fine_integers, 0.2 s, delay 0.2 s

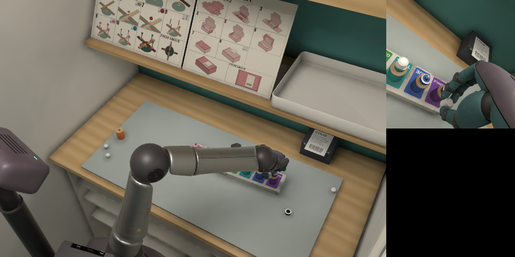R 482 -348 126, 0 0 -100, 97 -25 0, 10, tips 15 34 124, 24 57 125, 6 59 125, -10 42 56, -22 42 51. Base. Camera -416 -421 1277, 65 24 -72, 31 -95 -4
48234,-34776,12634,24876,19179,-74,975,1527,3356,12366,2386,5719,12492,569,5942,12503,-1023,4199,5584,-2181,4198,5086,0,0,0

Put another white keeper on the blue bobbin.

52598,-31148,12631,24400,19787,59,0,1595,4552,11998,2274,5198,12318,588,5316,12232,-1004,4189,5623,-2131,4164,5116,6,21,-1
